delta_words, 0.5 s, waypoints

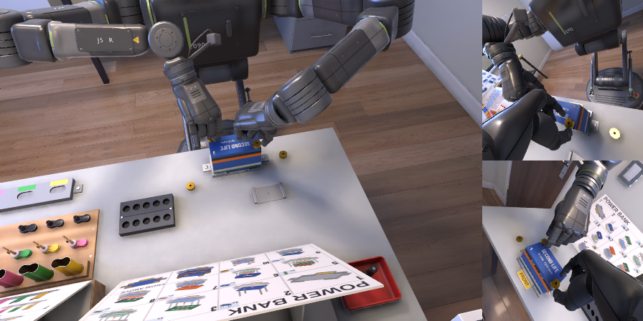R -92 549 475, -1 100 0, 58 1 -81, 15, tips 15 26 124, 15 67 125, 7 44 69, -10 41 62, -22 40 55. L 19 550 454, 1 100 0, 83 -1 -57, 14, tips 15 -27 124, 15 -68 125, 7 -43 71, -10 -41 62, -21 -39 57. Base. Camera 669, -3 82 58, 100 3 0

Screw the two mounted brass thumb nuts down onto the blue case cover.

R right 1 ccw 49 tipright 1 open 1t500500500i500499500m499500503r500500503l501499504 L right 0 ccw 49 open 1t499500500i500501500m500500504r500500504l501500502 B500500500
